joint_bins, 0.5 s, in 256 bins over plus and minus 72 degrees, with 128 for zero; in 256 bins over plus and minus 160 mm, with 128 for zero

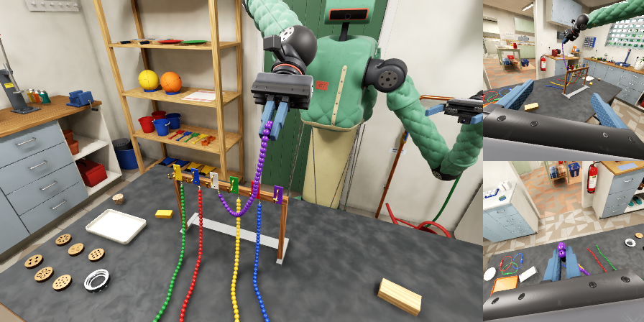R joints 127 0 -136 66 -84 35 64, 1074 118 473, 79 12 -61, 15 -99 0, 10. L joints -5 38 44 141 -92 62 -19, 530 453 393, 84 -53 -7, -54 -83 -12, 110. Torso joints 715. Camera 1451 301 656, -72 -47 -51, -54 84 -2

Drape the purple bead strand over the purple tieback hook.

126 132 146 142 101 154 158 0 128 128 128 128 128 128 128 255 128
